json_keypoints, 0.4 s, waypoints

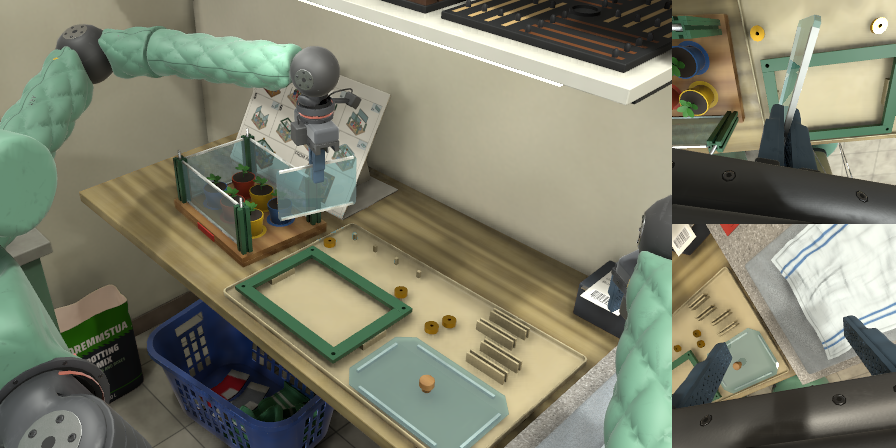R 679 -558 308, 31 14 -94, -27 -94 -23, 110. L 714 137 225, 0 0 -100, -29 -96 0, 3. Base. Camera -43 -835 920, 53 64 -55, 77 -64 0
{"right": {"points": [641.1, -575.6, 420.4, 696.2, -497.4, 323.0, 661.5, -619.0, 292.7]}, "left": {"points": [713.7, 136.6, 344.6, 710.8, 125.8, 224.5, 717.5, 148.0, 224.6]}, "base": [0.0, 0.0, 0.000]}

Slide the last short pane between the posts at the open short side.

{"right": {"points": [640.8, -575.0, 421.2, 695.9, -496.9, 323.8, 661.2, -618.5, 293.4]}, "left": {"points": [705.6, 255.7, 347.6, 704.7, 245.6, 227.6, 705.2, 265.7, 227.6]}}
